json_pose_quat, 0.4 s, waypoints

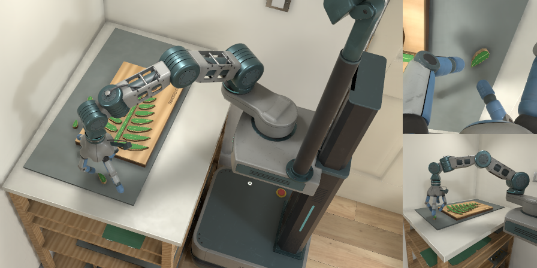R 564 329 72, 0 0 -100, 57 82 0, 33, tips 0 -24 158, 124 0 138, 0 28 158, -124 0 138. Base. Camera 91 1109 1491, 11 -58 -81, -95 -29 8
{"arm": {"position": [0.564, 0.329, 0.072], "rotation": [0.002, 0.298, 0.955, 0.001], "gripper": 0.033, "thumb": [0.000, -0.024, 0.158], "index": [0.124, 0.000, 0.138], "middle": [0.000, 0.028, 0.158], "ring": [-0.124, 0.000, 0.138]}, "base": [0.000, 0.000, 0.000]}

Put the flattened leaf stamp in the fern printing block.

{"arm": {"position": [0.563, 0.332, 0.067], "gripper": 0.013, "thumb": [0.000, -0.016, 0.155], "index": [0.123, 0.000, 0.139], "middle": [0.000, 0.015, 0.153], "ring": [-0.123, 0.000, 0.139]}}
